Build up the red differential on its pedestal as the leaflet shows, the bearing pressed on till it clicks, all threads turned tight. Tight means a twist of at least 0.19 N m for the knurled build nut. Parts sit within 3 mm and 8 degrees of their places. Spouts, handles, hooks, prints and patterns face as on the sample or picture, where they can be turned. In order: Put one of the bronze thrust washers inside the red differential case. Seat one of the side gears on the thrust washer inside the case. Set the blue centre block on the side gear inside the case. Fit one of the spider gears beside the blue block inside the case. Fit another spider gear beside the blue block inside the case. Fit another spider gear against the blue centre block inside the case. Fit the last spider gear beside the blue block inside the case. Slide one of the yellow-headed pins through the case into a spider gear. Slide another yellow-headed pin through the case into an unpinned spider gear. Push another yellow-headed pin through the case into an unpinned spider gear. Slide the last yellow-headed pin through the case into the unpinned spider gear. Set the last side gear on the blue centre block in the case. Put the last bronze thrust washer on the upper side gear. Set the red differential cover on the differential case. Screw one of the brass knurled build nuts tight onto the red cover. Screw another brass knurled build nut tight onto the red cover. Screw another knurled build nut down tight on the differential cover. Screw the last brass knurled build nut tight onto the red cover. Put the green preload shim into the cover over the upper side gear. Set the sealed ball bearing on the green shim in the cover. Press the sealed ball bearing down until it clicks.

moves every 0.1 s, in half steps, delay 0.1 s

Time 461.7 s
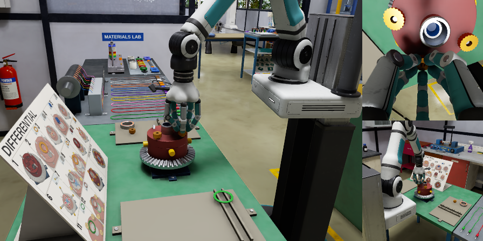C522 R503591461500600500592500539018t500483646i516495647m510514646r490514647l484495647e569463504

R502508503500560500500
R501508502500594500500
R501508502500606500500m500501501
R501508502500608500500
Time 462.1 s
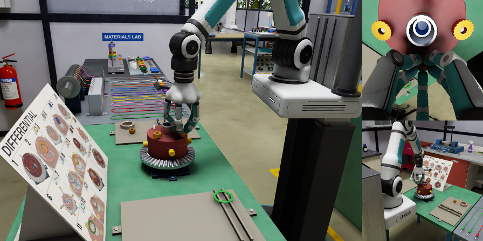C522 R503592461500600500600500495018t500483646i516495647m510513646r490514647l484495646e569463504

R501508502500608500500
R501508502500608500500r500499500
R501508502500608500500i501500500
R501508502500610500500l498499501
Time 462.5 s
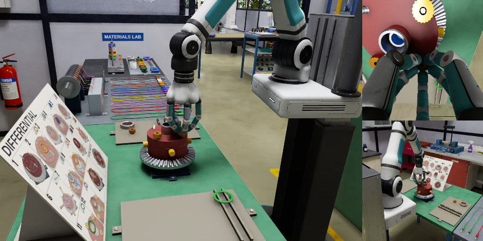C522 R503592461500600500568500427018t500483646i516495647m511513646r490514647l484495646e569463504

R501508502500610500500m499502501
R501508502500608500500r499500500
R501508504500608500500
R501508504499608498500
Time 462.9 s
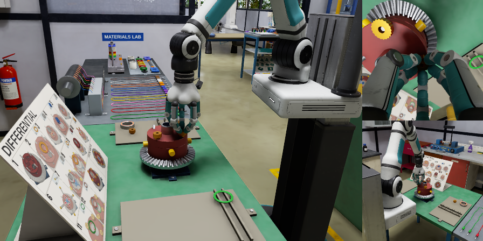C522 R503592461500600500497500400018t500483647i517494647m511513646r490513646l484494646e569463504

R501508502499608498500m499503502
R501508502500610500500l497500502
R502508503500610500500
R501508504500608500500i499500500m499504502r499501500
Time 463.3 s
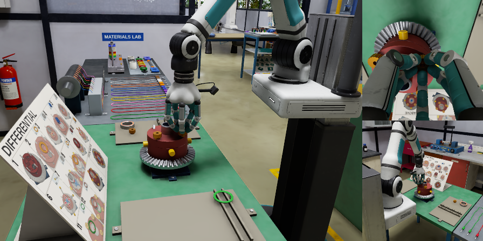C522 R503592461500600500428499431017t500483647i517494647m510513646r490513646l484494646e569463504

R501508504502608499500
R501508502500608497500
R502508503500608500500r501500500l497501501
R501508504500610500500m500505501r501500500
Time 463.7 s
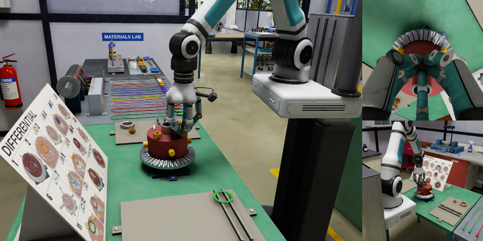C522 R503592461500600500400500501018t500483647i516495647m509513647r489514646l484494647e568464504

R501508504500610500500
R501508504500608500500
R502506503500608500500i501500500l498501502
R502506503500608500500m501499500
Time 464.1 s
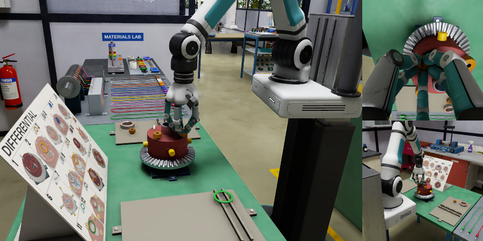C522 R503592461500600500430500571020t500483647i516494647m509517647r490514646l484495646e568464504

R501506502500608500500i500501500m501497499
R500506503498608501500i500501500l497499502
R500506503498610501500r499499500
R501506504500610500500i500501500
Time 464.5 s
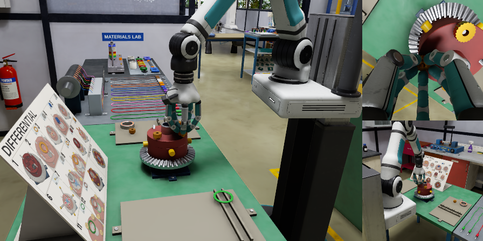C522 R503592461500600500499500600019t500483647i516494647m510515647r490515646l484496646e568464504

R502506503500608500500l497498502
R501506502501608502500
R501506502501582502500m500498500r499499501
R502506503500540500500i500501500r499498501l497498502
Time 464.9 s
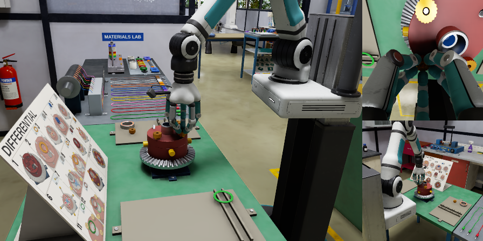C522 R503592461500600500568500573019t500483647i516495647m510515647r490514646l484496646e569464504

Ri500501500
Rl497498502
Rl497498502
R501502502
